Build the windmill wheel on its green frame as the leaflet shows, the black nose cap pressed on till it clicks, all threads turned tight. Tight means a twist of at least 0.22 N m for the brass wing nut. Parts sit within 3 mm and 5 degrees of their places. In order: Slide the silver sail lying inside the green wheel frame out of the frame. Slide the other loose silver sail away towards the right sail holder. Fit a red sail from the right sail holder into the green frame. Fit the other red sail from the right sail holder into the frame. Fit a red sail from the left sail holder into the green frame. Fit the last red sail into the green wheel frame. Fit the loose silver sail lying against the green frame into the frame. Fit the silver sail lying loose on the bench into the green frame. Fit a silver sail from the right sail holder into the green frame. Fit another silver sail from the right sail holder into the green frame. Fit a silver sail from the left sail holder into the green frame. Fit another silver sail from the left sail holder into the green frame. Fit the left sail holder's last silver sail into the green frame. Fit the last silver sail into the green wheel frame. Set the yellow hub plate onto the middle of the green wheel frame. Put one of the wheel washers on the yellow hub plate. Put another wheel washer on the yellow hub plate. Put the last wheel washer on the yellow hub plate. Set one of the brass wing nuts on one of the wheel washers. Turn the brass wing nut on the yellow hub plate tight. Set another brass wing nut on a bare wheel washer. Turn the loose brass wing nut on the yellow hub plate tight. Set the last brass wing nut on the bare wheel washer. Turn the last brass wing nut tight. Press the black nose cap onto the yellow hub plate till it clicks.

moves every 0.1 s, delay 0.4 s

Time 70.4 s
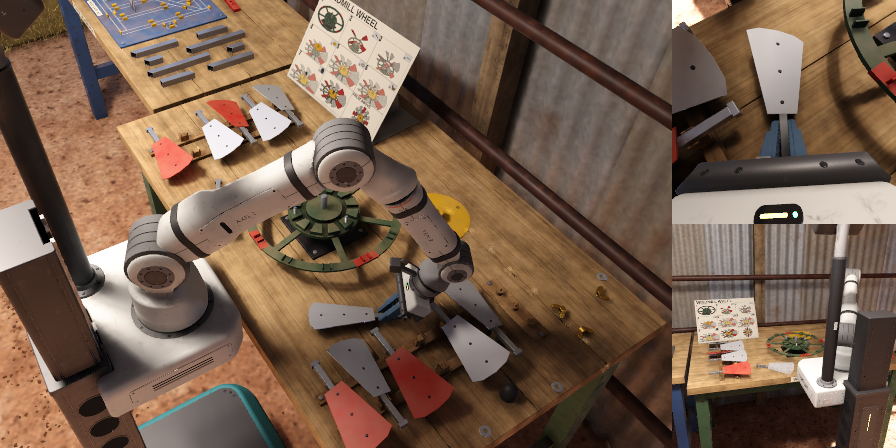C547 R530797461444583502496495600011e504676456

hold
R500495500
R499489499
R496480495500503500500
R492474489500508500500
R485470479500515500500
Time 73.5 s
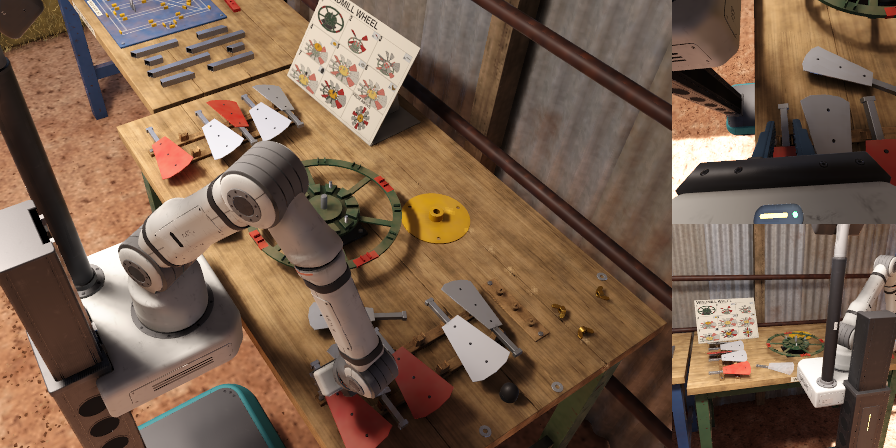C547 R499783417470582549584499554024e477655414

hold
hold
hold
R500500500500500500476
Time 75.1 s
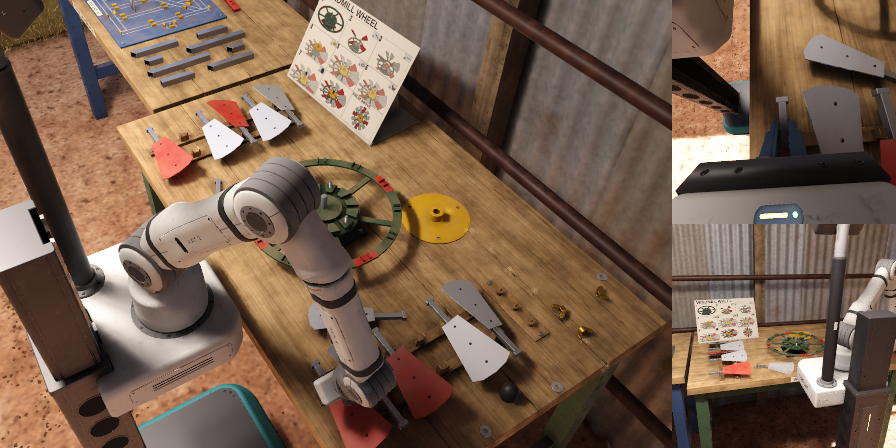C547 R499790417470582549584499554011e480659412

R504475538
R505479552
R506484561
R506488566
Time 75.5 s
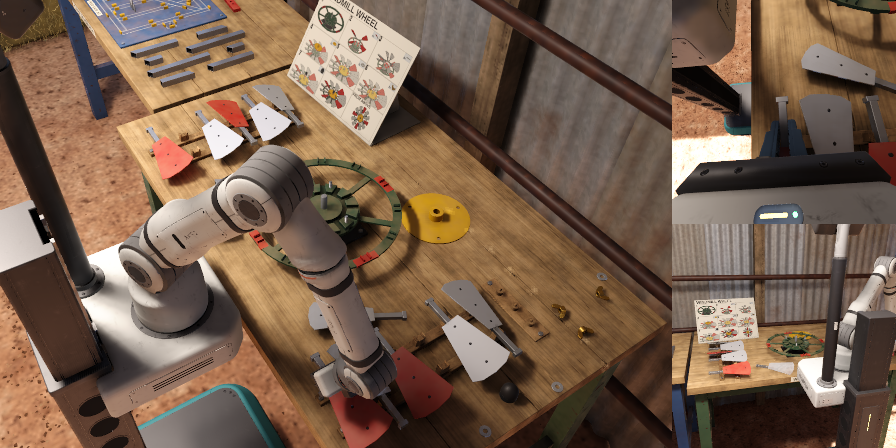C547 R499784419470582549584499554011e477655415

R506489567
R507490567
R507490567
R507491568
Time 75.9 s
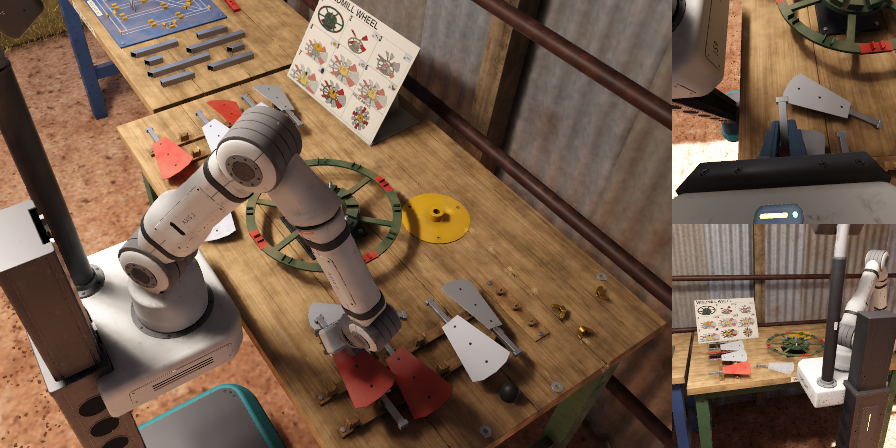C547 R502776438470582548584499554011e474648428

R507492568
R508493568
R508494566
R507499560
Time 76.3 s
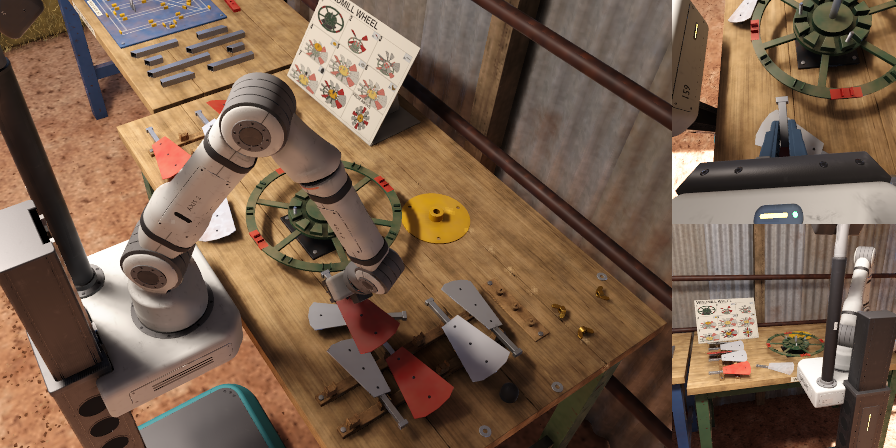C547 R505772465470582548584499554011e472645443

R506506552
R505513539
R503516526
R502516512
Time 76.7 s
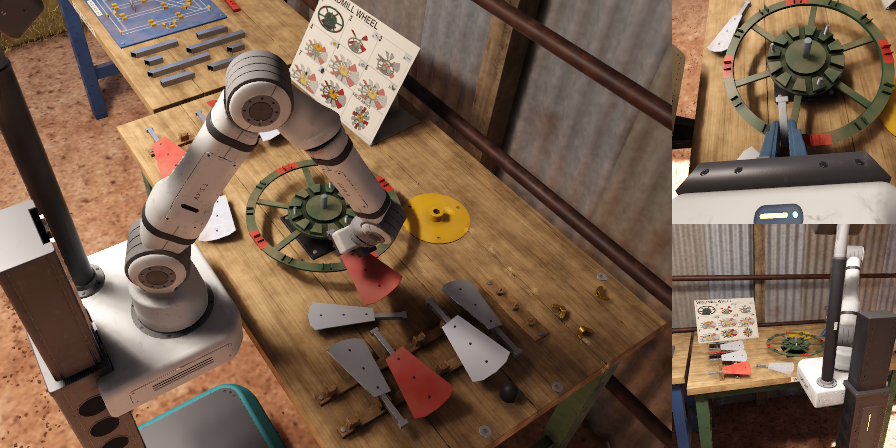C547 R508769492469582548584500554011e472645456

R501513503
hold
R500503499
R500500500
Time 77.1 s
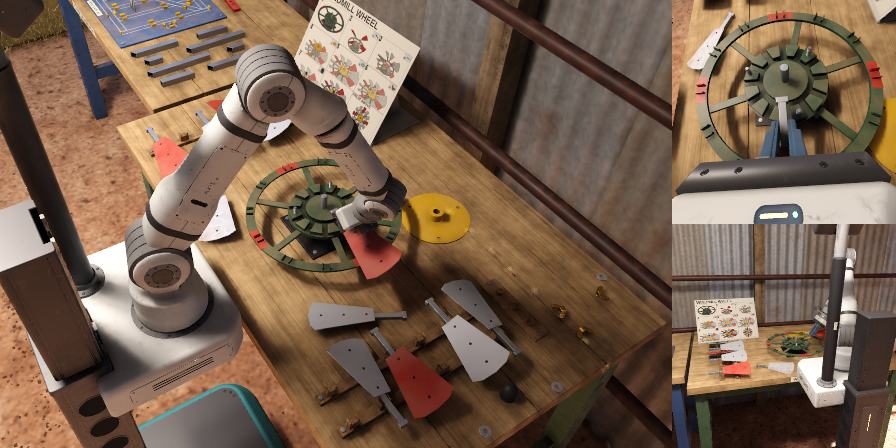C547 R509773509469582549584499554011e475649465

R500500500499500500500
hold
hold
hold
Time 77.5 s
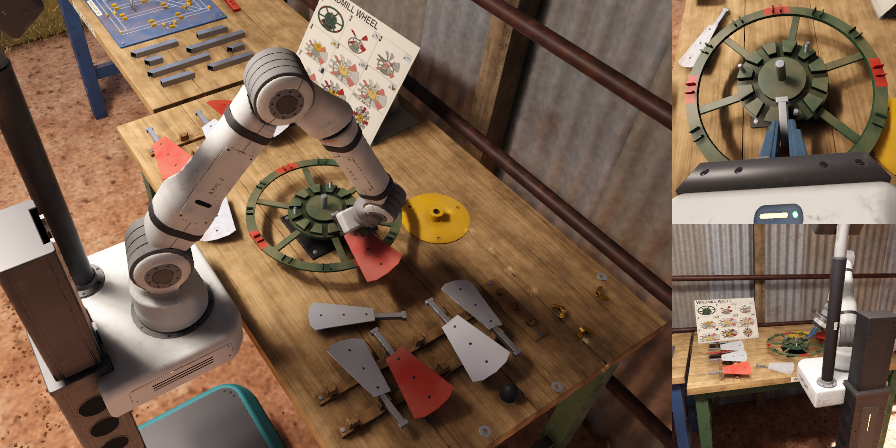C547 R510776510470582549584499554011e478651467

R500500501
R500502502
R500506501501500500500
R500509500
R500509499
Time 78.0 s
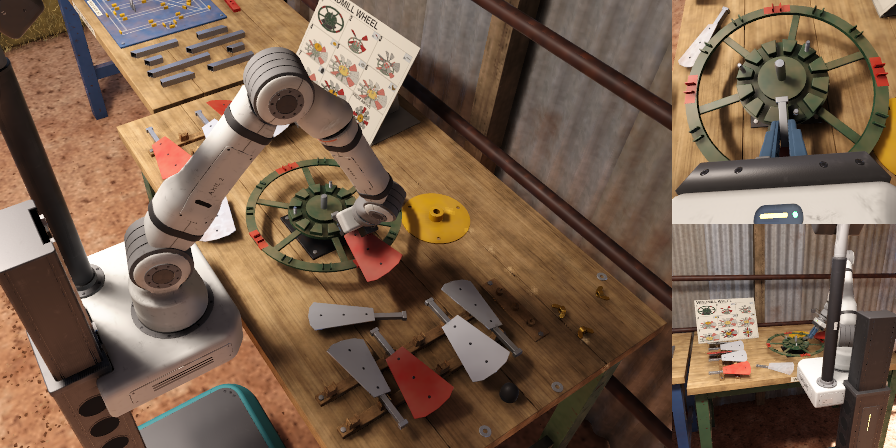C547 R510776510470582549584499554011e478651467

R500508500
R500507500
R500507500
hold
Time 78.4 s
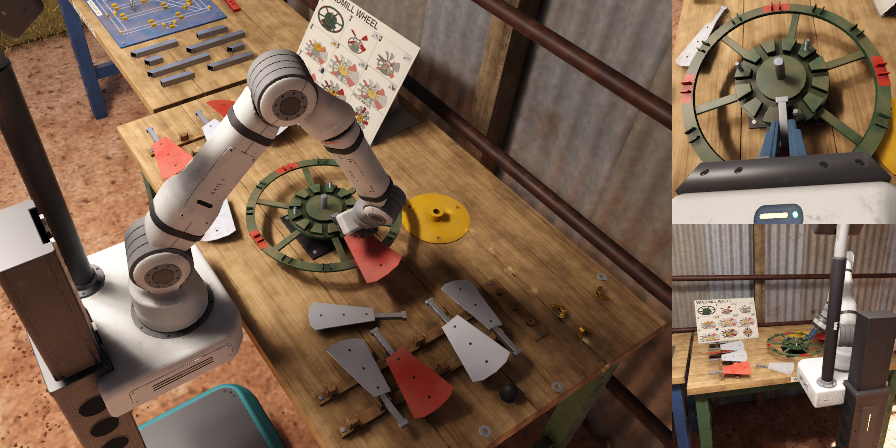C547 R510779511470581549584499554011e480652467

hold
hold
R500501500499500500513
hold
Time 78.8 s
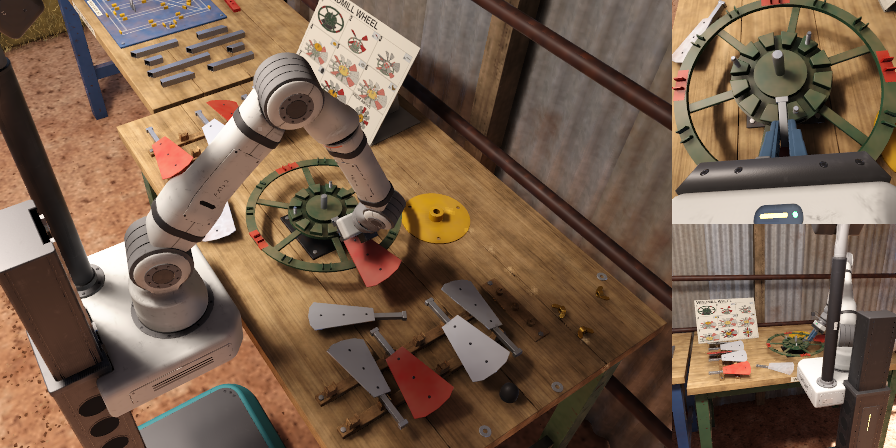C547 R510782511469581549584499554011e482654468

hold
hold
hold
hold
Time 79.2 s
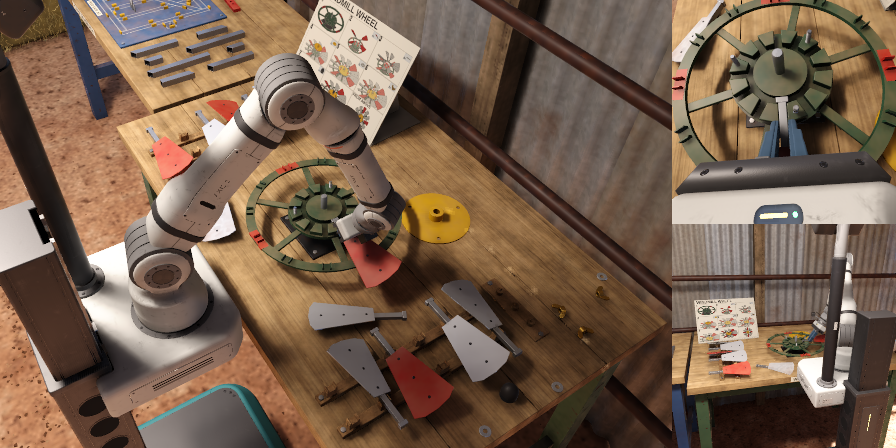C547 R510782510469582549584499554017e482654468

R499495500
R500490499
R502483494498500498500
R505479485496500496500
R509478471491500494500
R513482456487500491500
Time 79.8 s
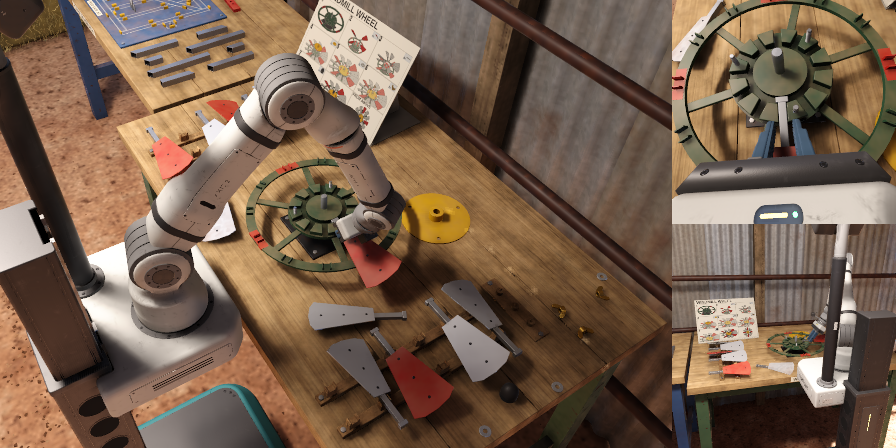C547 R510782511470582549584499554024e482654468

R518489442482500488500
R520495433479500486500
R522499428477500486500
R524500426476500485500
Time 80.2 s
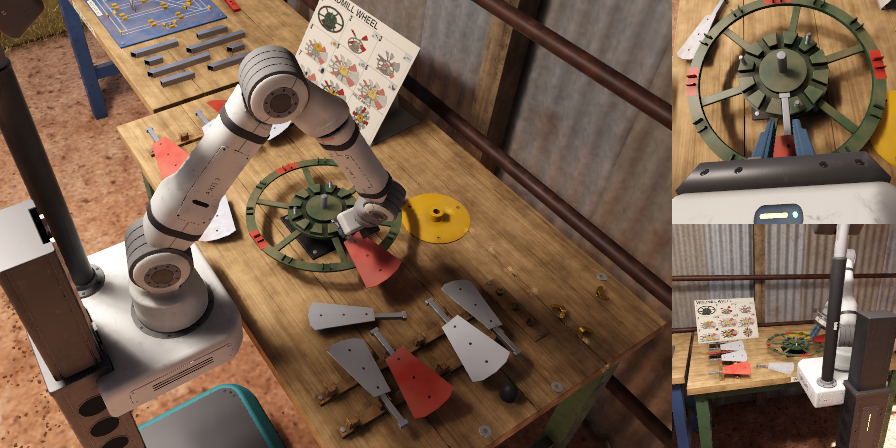C547 R511774505473586544584499554024e475648464

R524501425476500485500
R523502427477500485500
R521505432478500485500
R519509439480500487500
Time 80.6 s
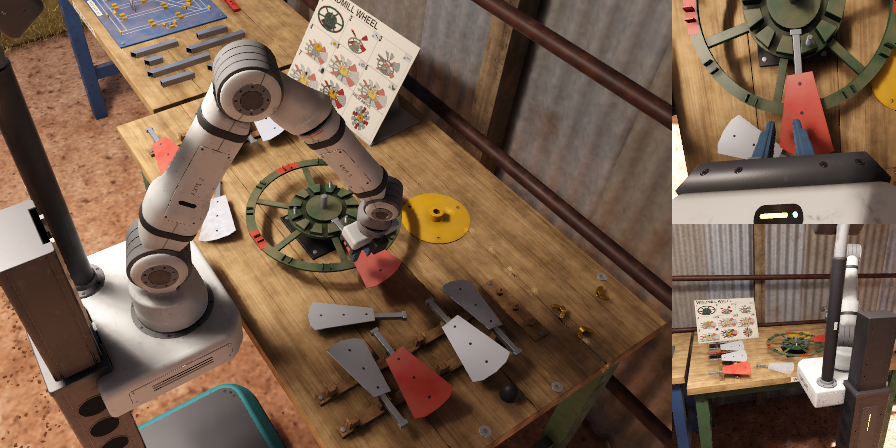C547 R518771480489597519584499554024e467642458

R515514453485500490500
R511517467489500493500
R505517482
R502513493497500498500
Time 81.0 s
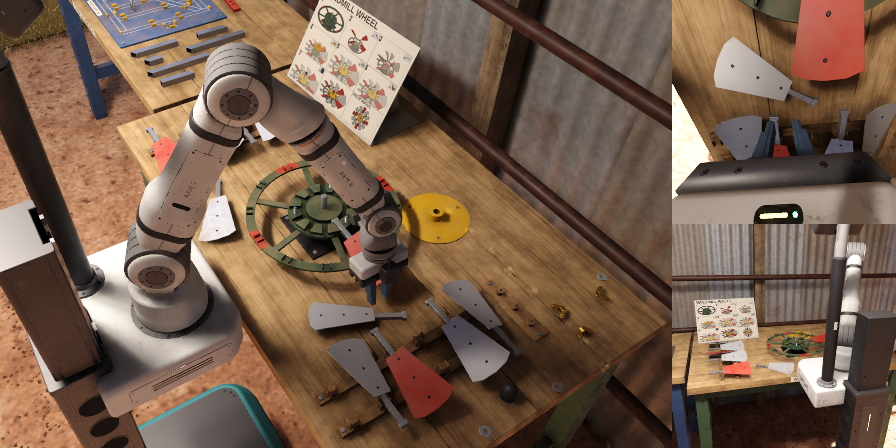C547 R527772450508599488585499553024e465641453

R500507498
R500503500
hold
hold
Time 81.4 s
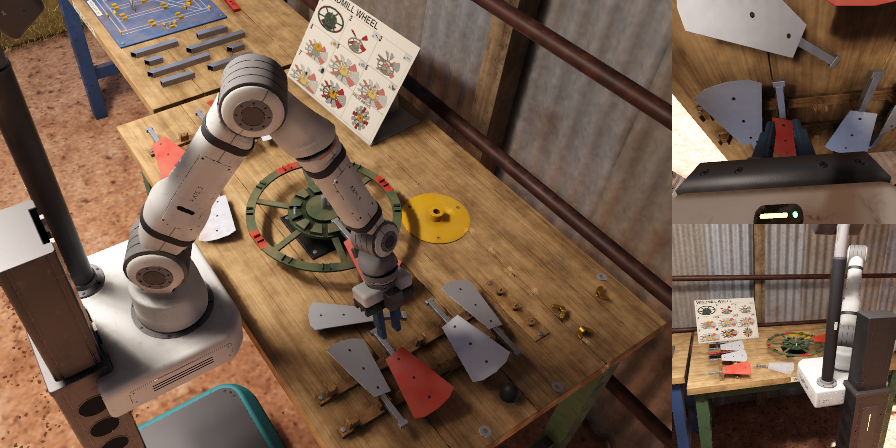C547 R531778436518594472585499553024e471644451

hold
R500504499
R500510499499499500500
R500518498
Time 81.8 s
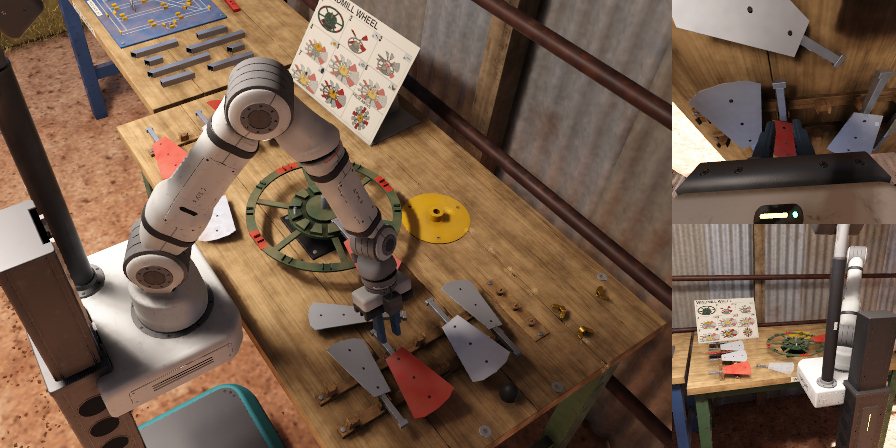C547 R531780435519594472585499553024e472645451

R500522499
R500520499
R500513500
R500506500
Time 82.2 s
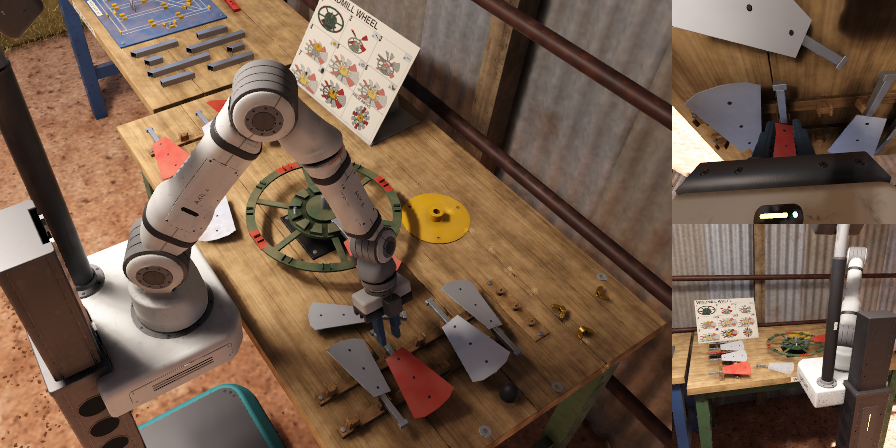C547 R531783435519594471584500554024e474646451

hold
hold
hold
R500499500500500500476
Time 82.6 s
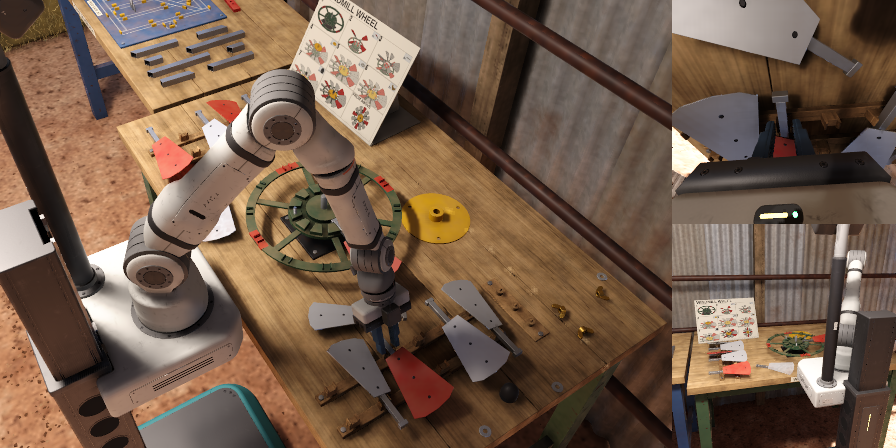C547 R532790435519594471584500554024e480650451

hold
hold
hold
hold
hold
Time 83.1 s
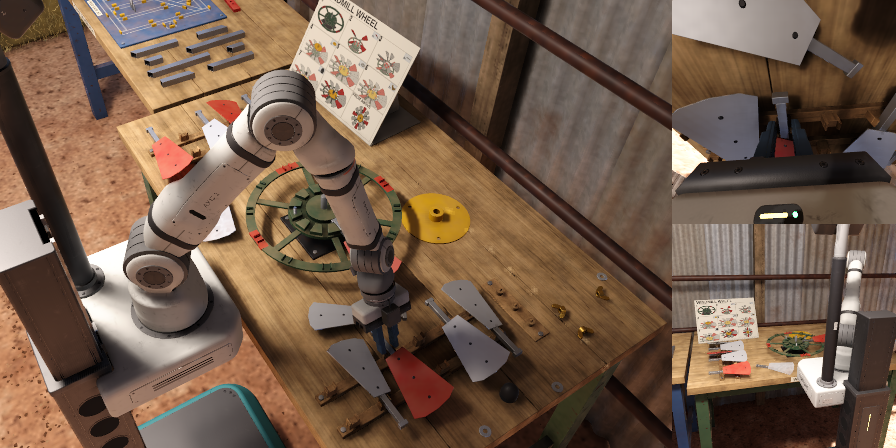C547 R532790435519594471584500554017e481651451

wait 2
R500495500
R500489501
R499478507500497500500
R498471516500493500500
R496467532499486500500
R494468546499480500500
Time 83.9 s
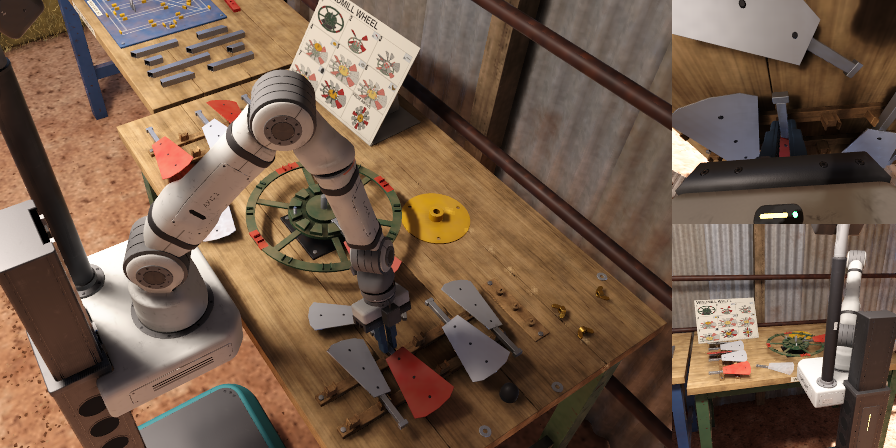C547 R532790435519594471584500554011e480650451

R493473560500475500500
R492478568500471500500
R491484574500469500500
R490487576500468500500
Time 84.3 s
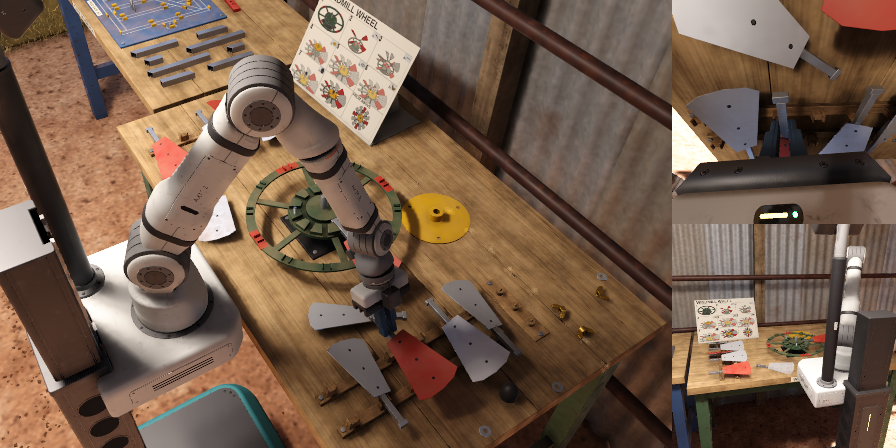C547 R531779441521594473579500562011e471644453

R490490576501468500500
R490491576501468500500
R490493577501468500500
R490495578500468500500
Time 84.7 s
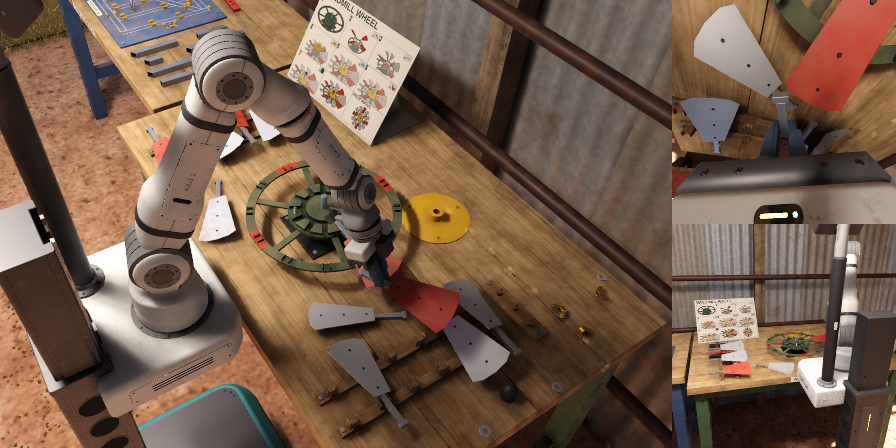C547 R528770467530594482550501586011e459639461

R489499577501468500500
R489502576501468500500
R489508571501470500500
R491514564501473500500
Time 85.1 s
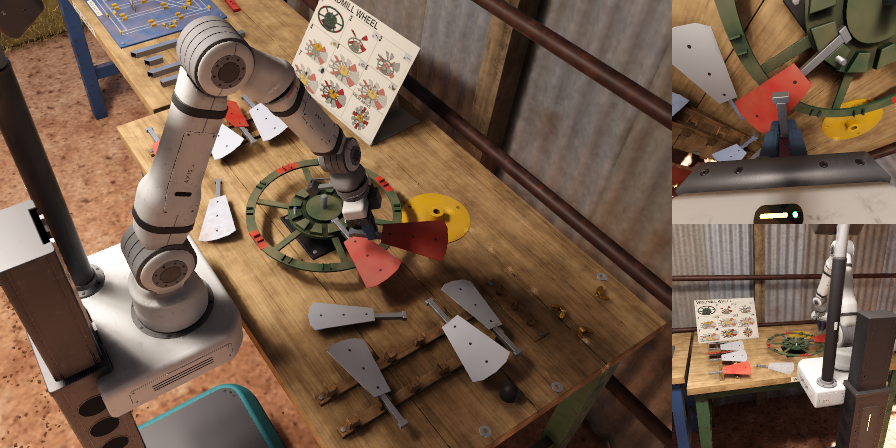C547 R524766498535594497509500600011e454639469

R493522548501480500500
R496525533501486500500
R497522517
R499515507500497499500
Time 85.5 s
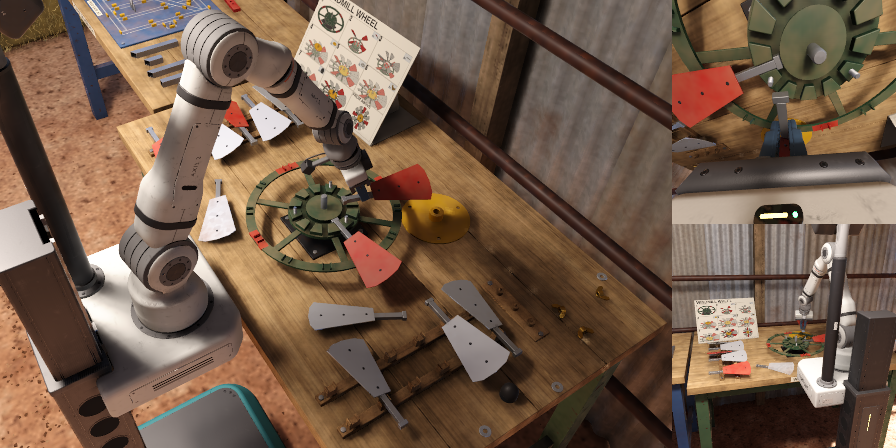C547 R520767527532594511466500594011e455642480

R500508501
hold
hold
R500499499501500500500
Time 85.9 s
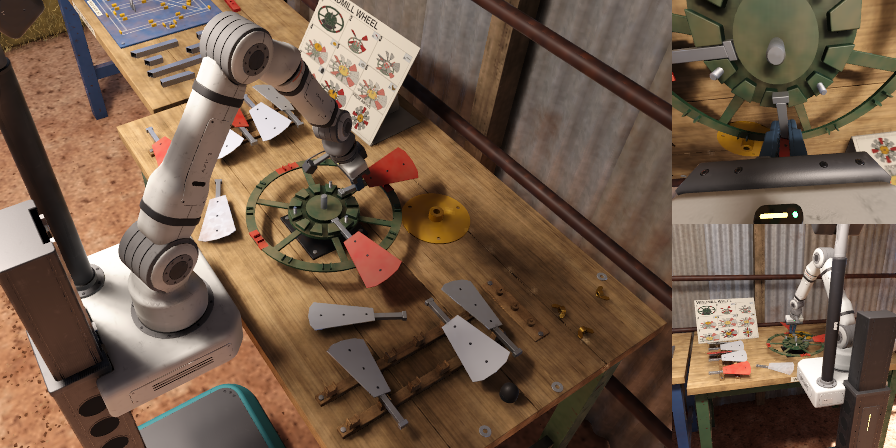C547 R518776542529594518447500585011e460648490

hold
hold
hold
hold
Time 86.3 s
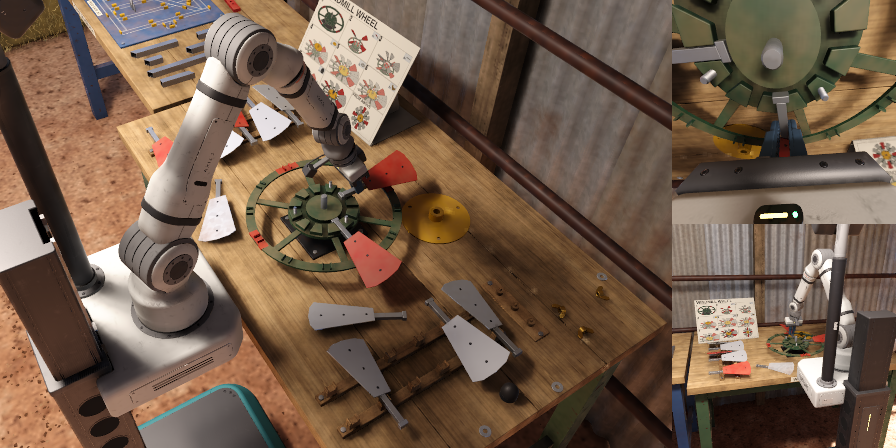C547 R518778543529594518446500584011e461650491

R501500500
R501501500
R501503500
R500505500
R500506500
R500507500
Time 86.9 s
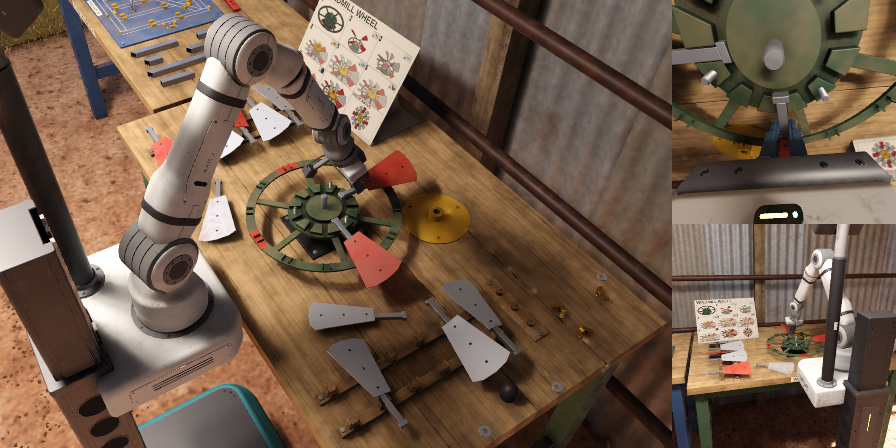C547 R518778542529594519446500584011e461650491

R500507500
hold
hold
hold
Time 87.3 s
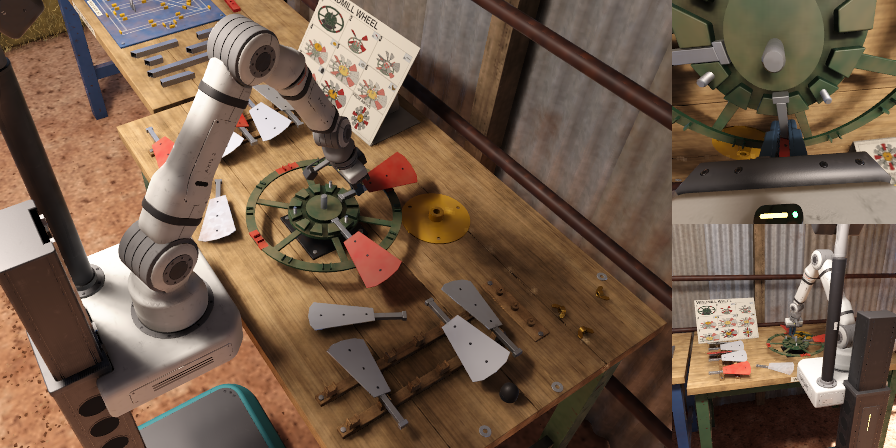C547 R518780542529594519446500584011e462651492

hold
R500500500500500500513
hold
hold
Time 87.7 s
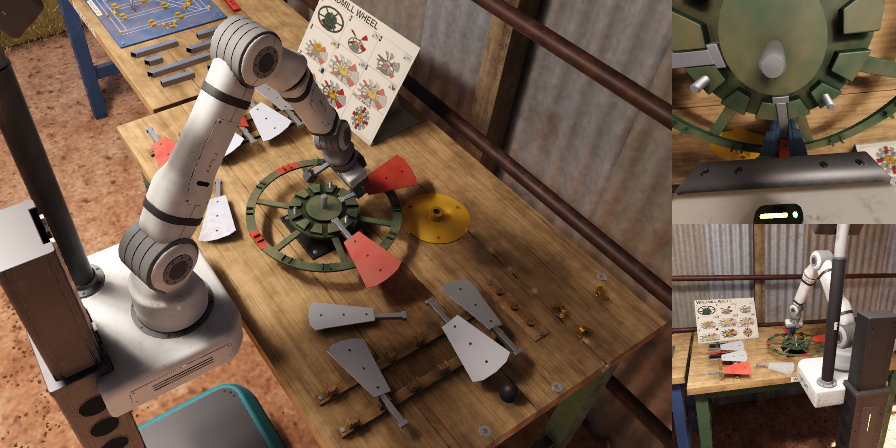C547 R518782543529594519446500584011e463652493

hold
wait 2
R500495499
R499489500
R495482504501497499500
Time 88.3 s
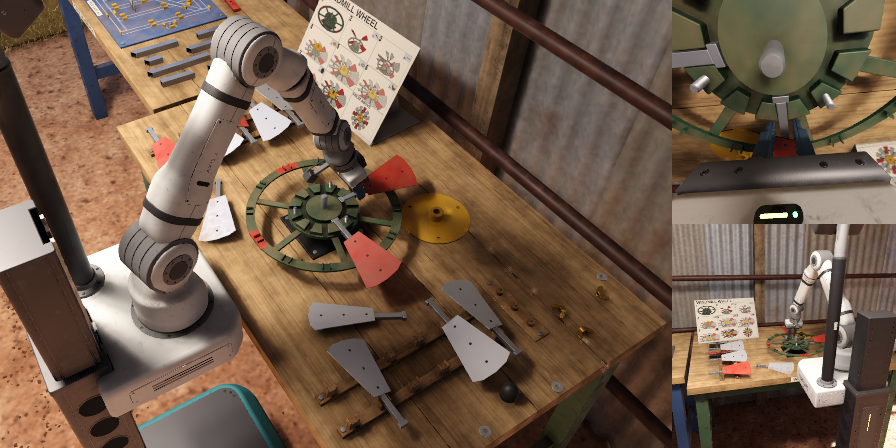C547 R519782543529594519446500584024e463652493

R489479510501493499500
R479479519501487499500
R469481528500482499500
R457487538501475499500
R450493545502471499500
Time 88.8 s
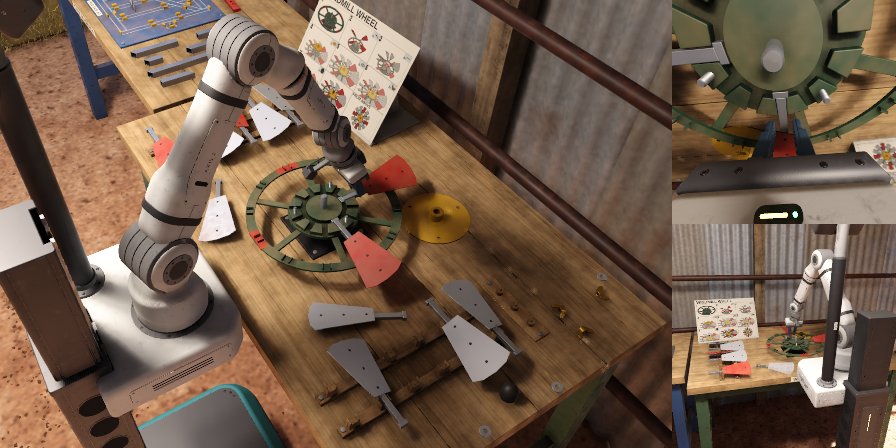C547 R518779543529594520445500584024e461650491

R447497548502468499500
R446498549502468499500
R444499549502468499500
R444500548503468500500
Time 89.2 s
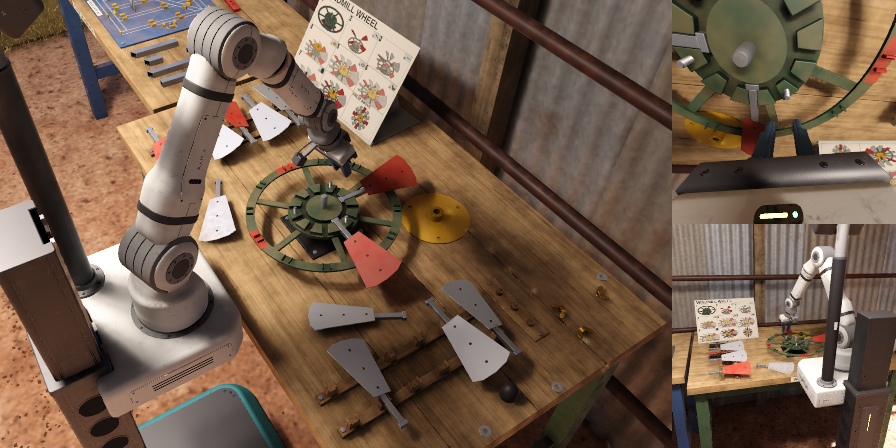C547 R506771554525593527427500568024e453646490

R444501547503467500500
R445501547503467501500
R444502547502467501500
R445503546503468501500
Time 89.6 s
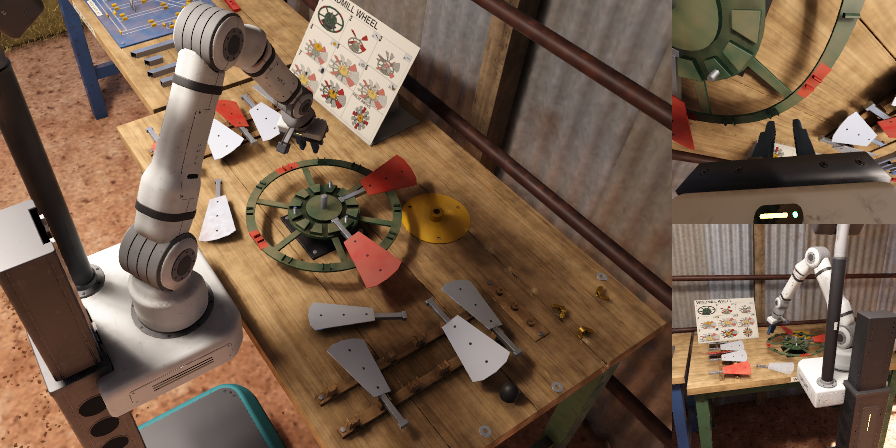C547 R485770573513592538405500531024e447647497

R448507542503470501500
R454511537502474501500
R465515529501480501500
R476518520501486501500
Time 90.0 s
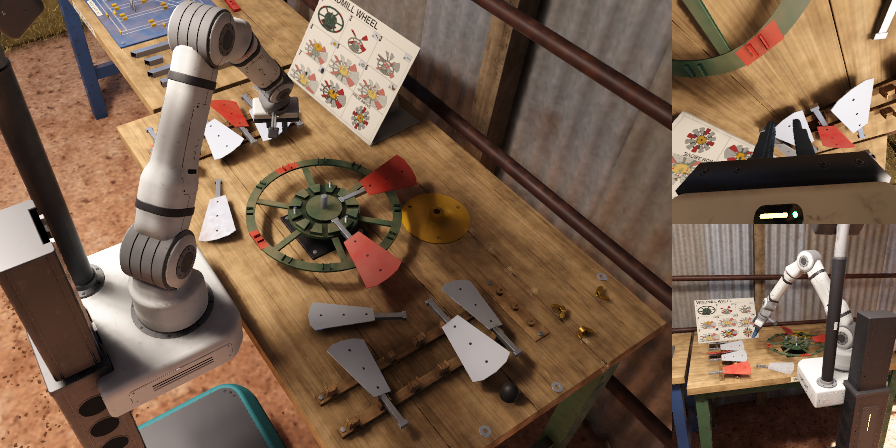C547 R463770592494590542401500487024e442652506

R488516510501492501500
R495513504
hold
hold
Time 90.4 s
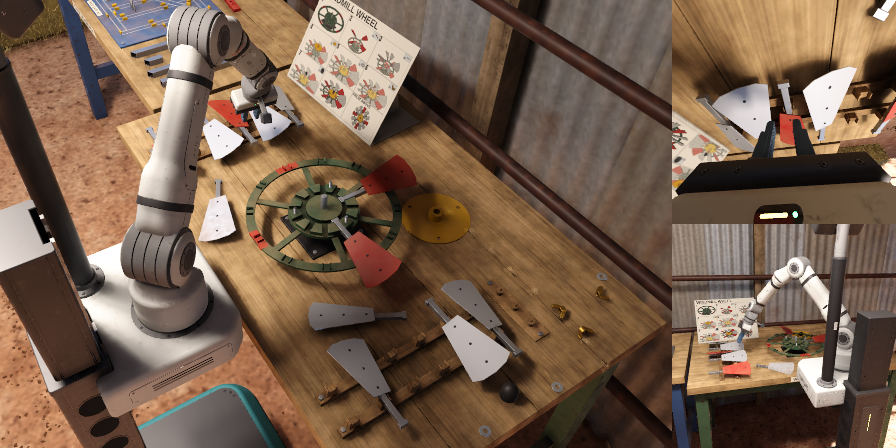C547 R445774608479589540412500452024e439660517

hold
R501500499
hold
R500503500
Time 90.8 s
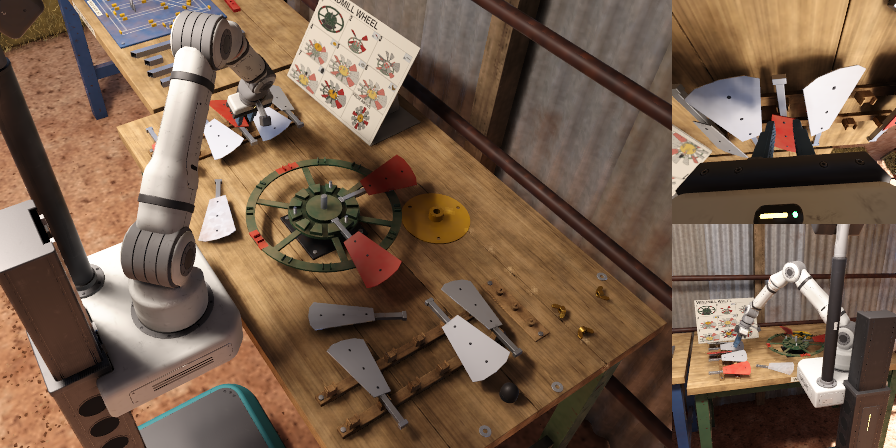C547 R442780610475589539416500446024e438664521

R500507500
R500514500
R501521500
R500522500
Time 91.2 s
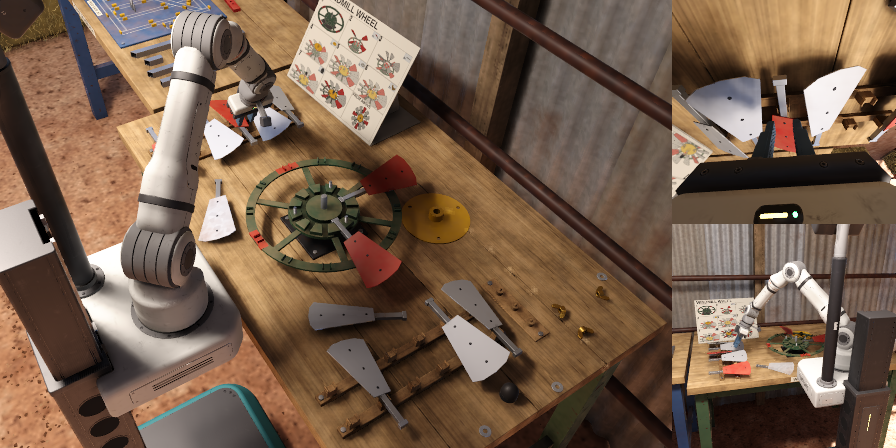C547 R442780610475589539416500446024e439664521

R500517500
R500510500
hold
hold
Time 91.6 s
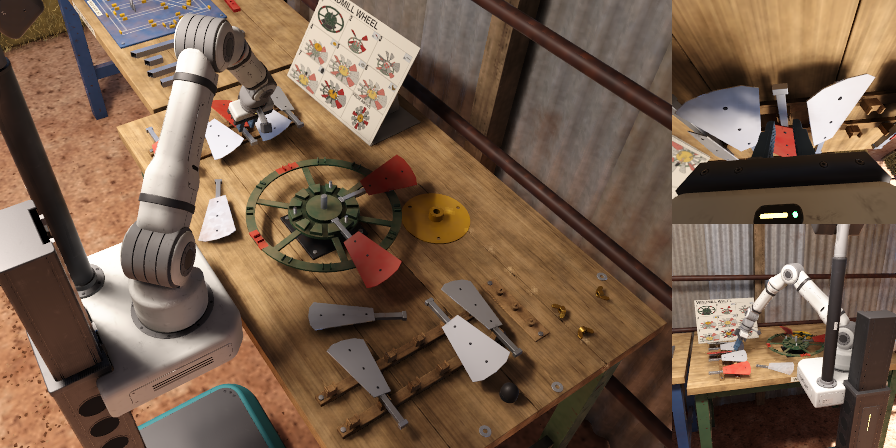C547 R442785610475589539416500446024e439667523

hold
hold
R500500500500500500476
hold
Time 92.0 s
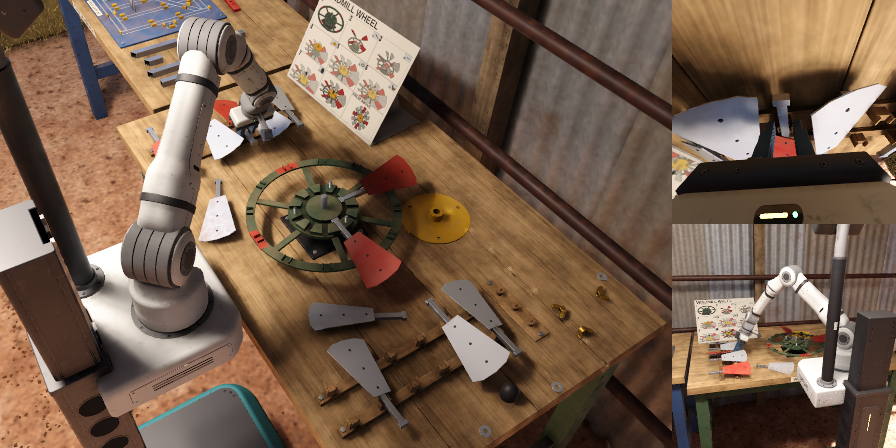C547 R442790611475589539416500446024e440670526

hold
hold
hold
hold
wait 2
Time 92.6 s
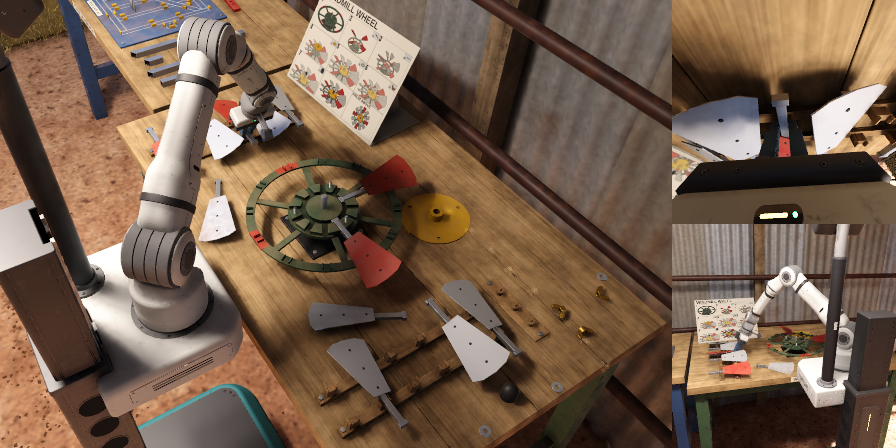C547 R442790611475589539416500446012e440670526

R499494500
R500488499
R504480494
R509474486
R518472475
R526473464
R534479453
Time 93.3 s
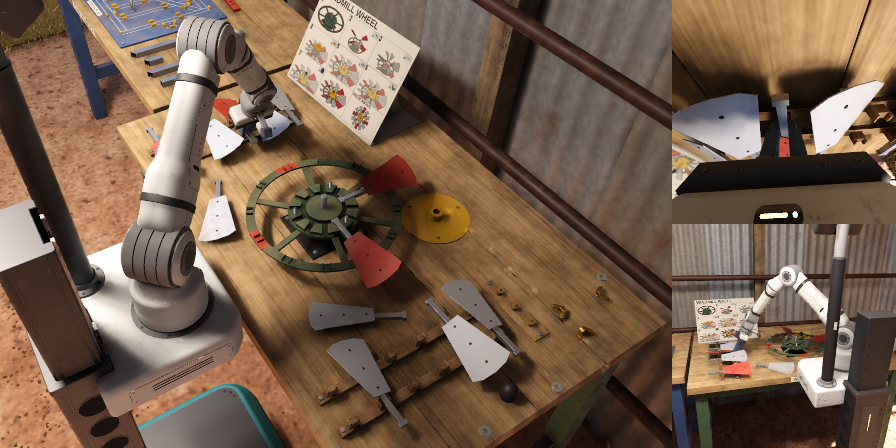C547 R442788611475589539416500446011e439669525

R539484446
R542488442
R542489441
R542491441
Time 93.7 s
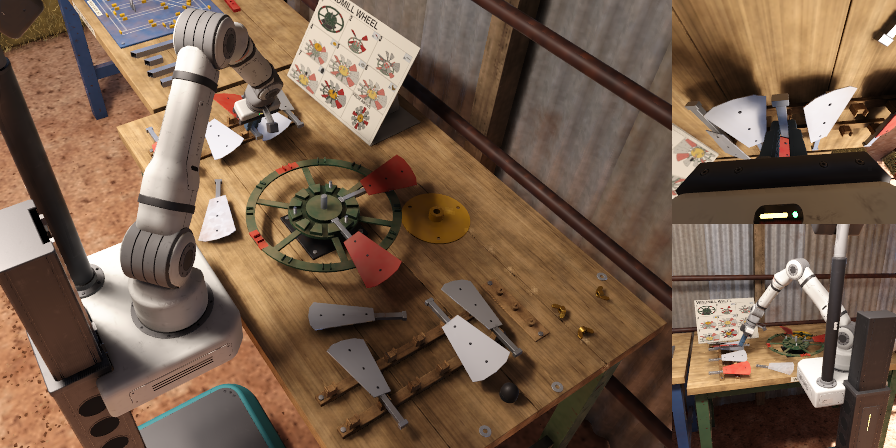C547 R448778601475589539416500446011e442660516

R541493443
R539498447
R535504452
R526511463
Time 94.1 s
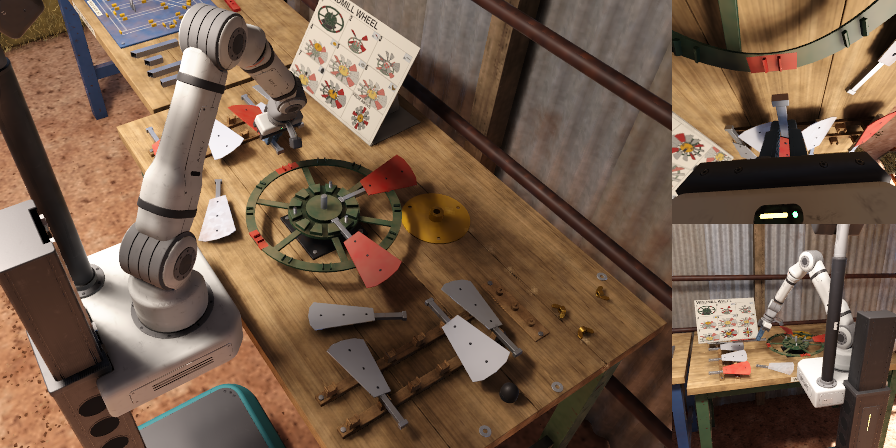C547 R464772579475589539416500446011e449651501

R518516475
R509517488
R504515496
R500508500
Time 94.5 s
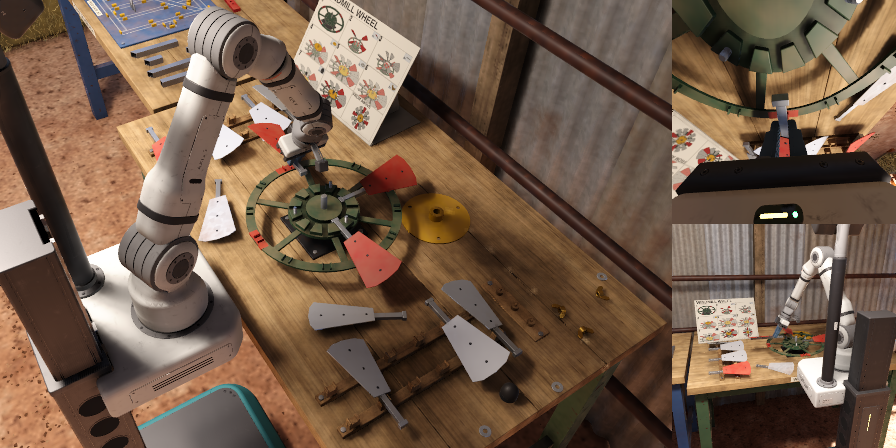C547 R479771557475589540416501446011e455647490

hold
hold
hold
hold
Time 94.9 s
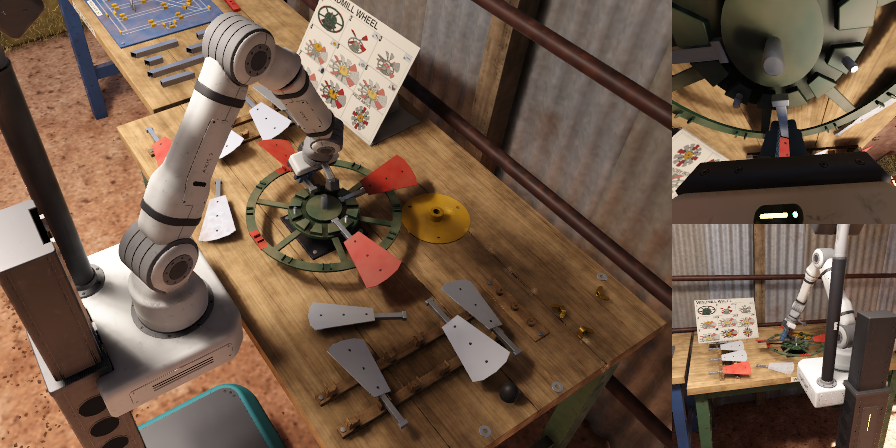C547 R484777551476589539416500446011e460649490

R501500500
R501501500501500501500
R500502500
R500503500
R500505500
R500506500
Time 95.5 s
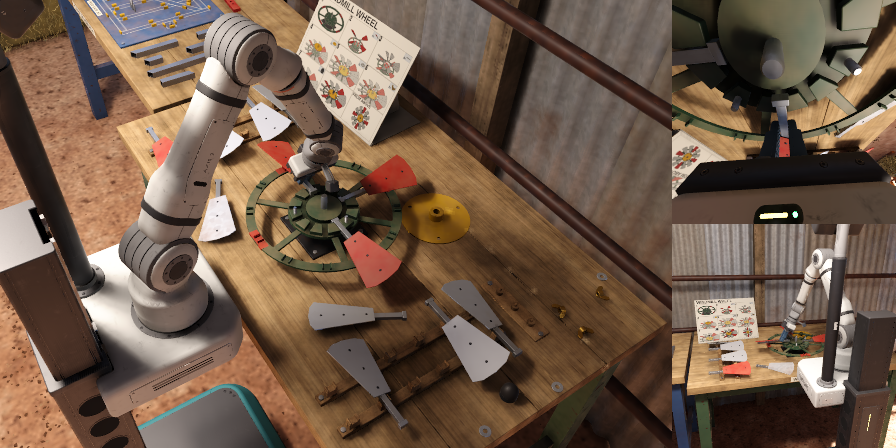C547 R484778551476589539416501446011e461649490

R500507500
R500507500
hold
hold
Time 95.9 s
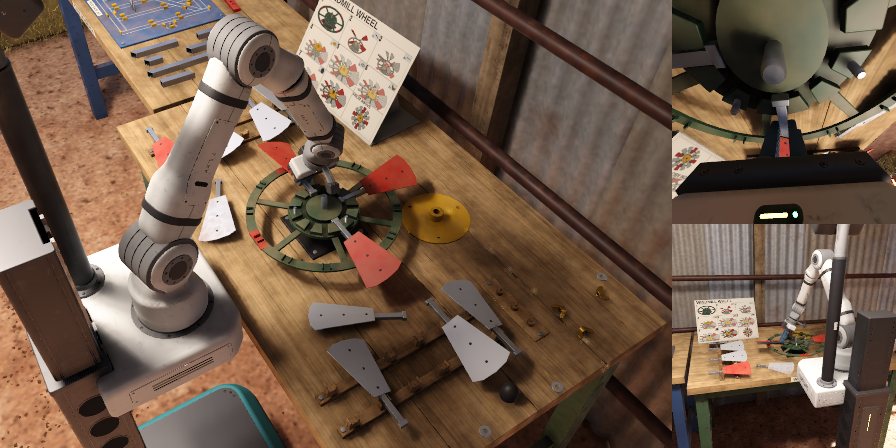C547 R484780551475588540416500446011e462650491

hold
R500500500500500500513
hold
hold
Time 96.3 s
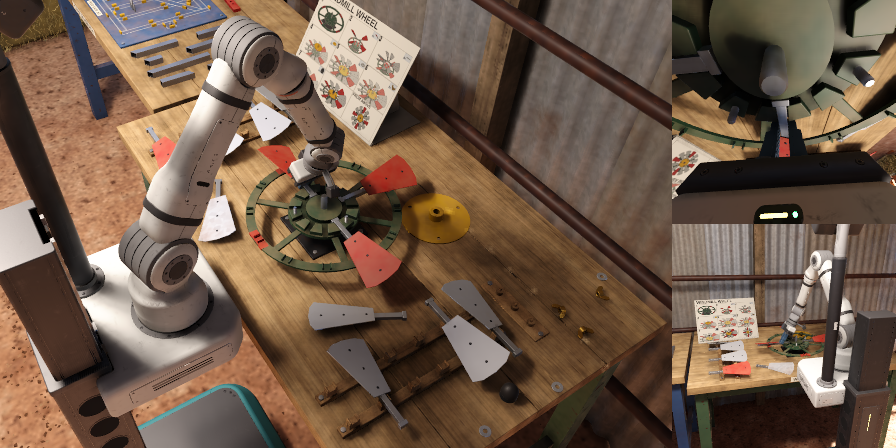C547 R484782551475588540416500446012e463652493

hold
hold
hold
R500495500
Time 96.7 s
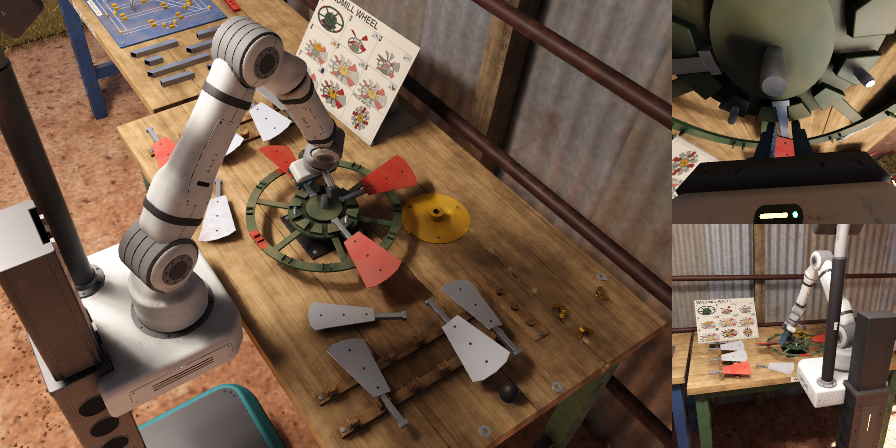C547 R484782551475588540416500446024e463652493

R499489500
R493481503499500499500
R485478506497500498500
R472479514494500496500
R460483519491500494500
R448490525488499492500
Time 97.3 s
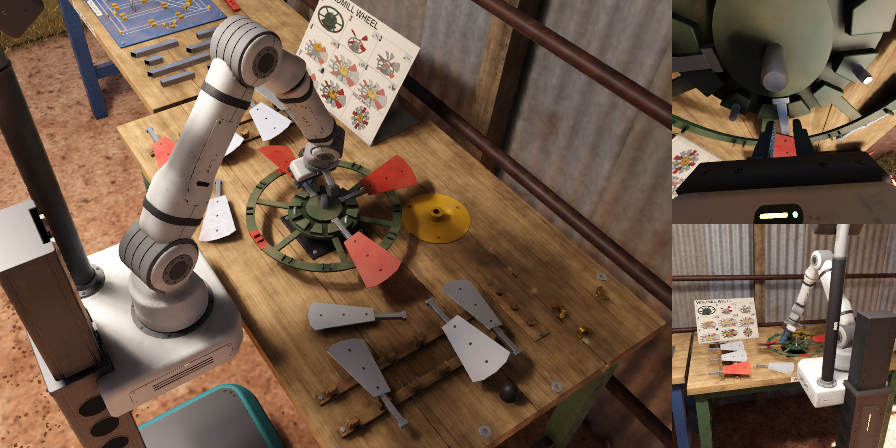C547 R484780551475588540416500446024e462651492

R441495528487500491500
R438498530487500491500
R438498530487500491500
R438499530486500491500
